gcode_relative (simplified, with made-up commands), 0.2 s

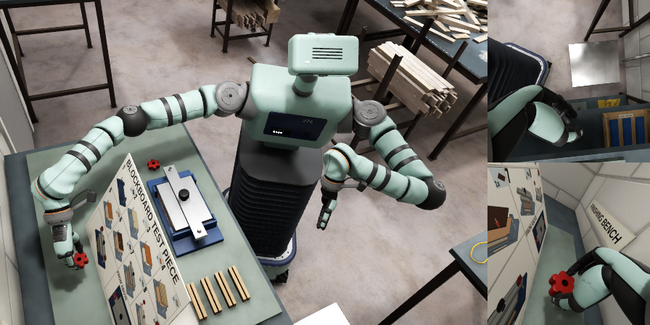R 625 -550 909, 4 25 -97, 99 11 7, 16, tips 13 19 104, 13 59 105, 5 38 53. L 453 89 948, 83 -23 -52, 47 -23 85, 13, tips 13 -26 104, 18 -52 105, 4 -52 105. Base. Camera 1054 -228 1830, -67 6 -74, -6 99 14

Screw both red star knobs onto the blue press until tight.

T1 G91 G1 X-3.4 Y3.1 Z52.5 A0.0 B0.0 C0.5 S0.9
T2 G91 G1 X0.0 Y0.0 Z0.0 A0.0 B0.0 C0.0 S13.2
